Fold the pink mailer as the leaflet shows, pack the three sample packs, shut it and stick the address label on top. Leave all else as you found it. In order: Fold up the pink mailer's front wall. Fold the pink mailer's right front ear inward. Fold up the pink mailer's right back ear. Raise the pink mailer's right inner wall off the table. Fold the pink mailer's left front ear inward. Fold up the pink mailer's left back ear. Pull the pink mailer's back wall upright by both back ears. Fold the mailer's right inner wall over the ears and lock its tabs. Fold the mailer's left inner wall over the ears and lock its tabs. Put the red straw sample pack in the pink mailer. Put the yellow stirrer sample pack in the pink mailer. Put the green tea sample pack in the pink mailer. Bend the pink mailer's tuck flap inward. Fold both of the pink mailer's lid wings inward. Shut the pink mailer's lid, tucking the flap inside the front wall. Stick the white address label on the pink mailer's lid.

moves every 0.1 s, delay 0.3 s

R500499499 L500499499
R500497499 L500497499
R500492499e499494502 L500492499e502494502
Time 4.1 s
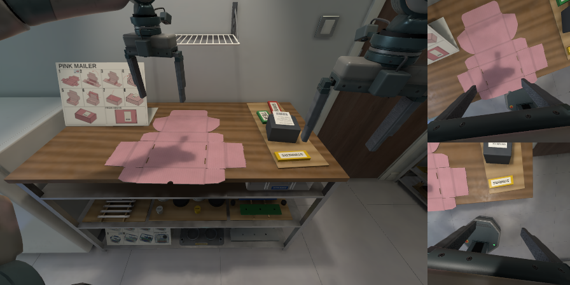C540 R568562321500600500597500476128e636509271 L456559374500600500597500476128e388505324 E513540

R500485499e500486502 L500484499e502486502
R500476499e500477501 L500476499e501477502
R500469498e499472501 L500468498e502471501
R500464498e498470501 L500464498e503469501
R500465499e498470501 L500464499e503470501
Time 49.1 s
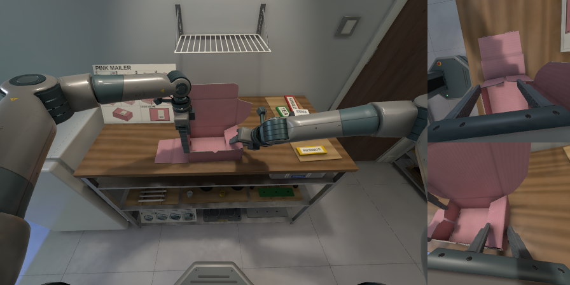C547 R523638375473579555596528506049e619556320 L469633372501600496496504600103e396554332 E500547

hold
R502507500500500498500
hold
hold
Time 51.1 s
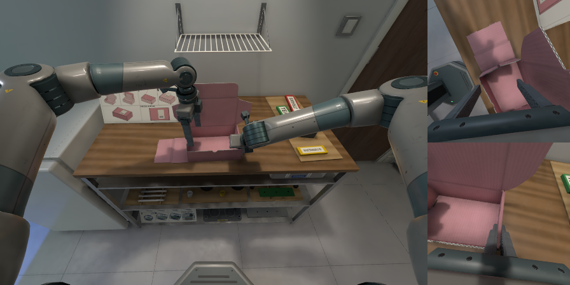C547 R527642375497582557600500506008e607553327 L480621373506600504526495597103e399548333 E500547

L562499519514552488460
L561500521514552488476
L560504522513550489500
L554516523511540491500
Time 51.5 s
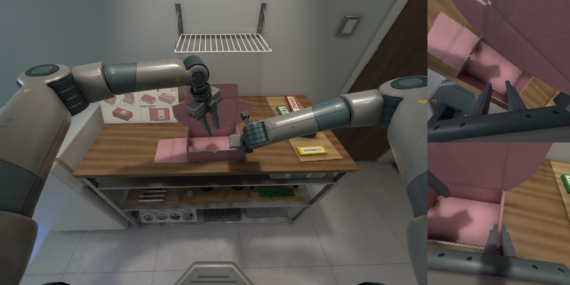C547 R527643375497582557600500506008e607553327 L497619375520598509566480572039e407550335 E500547

L546530522508527494500
L531536516505515496500
L516534509
L505531503
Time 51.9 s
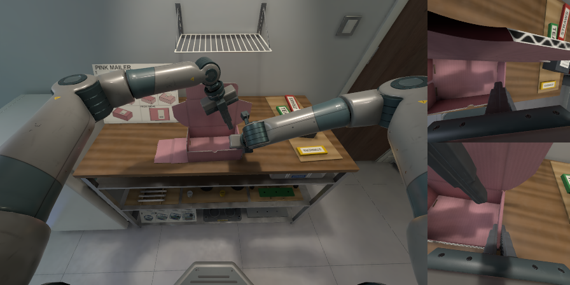C547 R527643375497582556600500506008e607553327 L518620382537593506591463519000e419558338 E500547

L500528500
L499523499
R500504499499500500510 L499524499
R501504499499500500505
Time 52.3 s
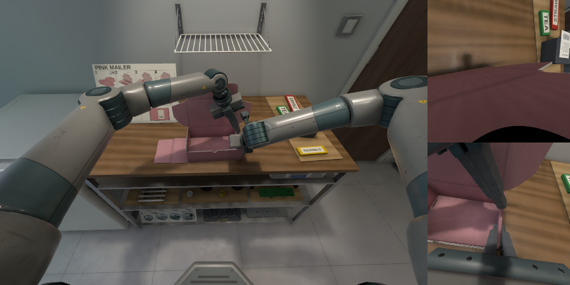C547 R527643375497582556600500506008e606553327 L526631386541591504591459505000e427565338 E500547

R503502501
hold
R504501502500500500497
hold
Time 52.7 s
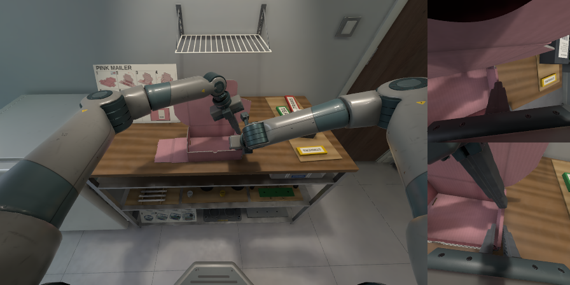C547 R527644375497583556600500506018e607554328 L527632388543590505590457505000e427567339 E500547

R504500502500501500493
hold
hold
R503500502500501499503
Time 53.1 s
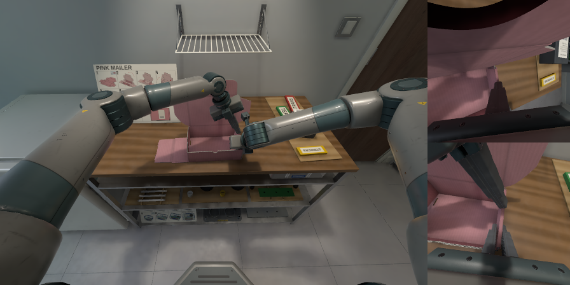C547 R527644375496583556600500507013e608554328 L527632388544590504590456505000e427568339 E500547

hold
hold
R502500501500500499500
hold
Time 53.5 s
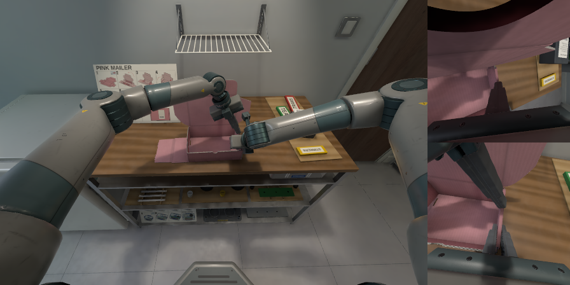C547 R528644375496583556600501506013e608554328 L527632388544590504590456505000e427568339 E500547

hold
L497523499500499504500
hold
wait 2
L495523499
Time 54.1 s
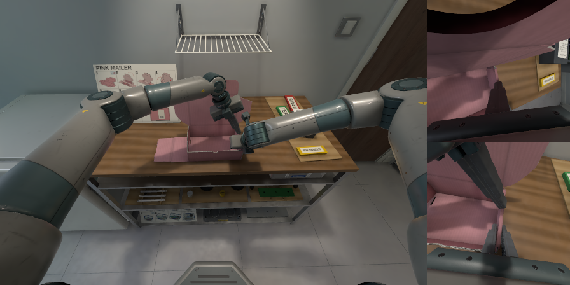C547 R528644375496583556600500506013e608554328 L527631388544590504590456505000e427568339 E500547

L494523499
L496524499
L499524499
hold
hold
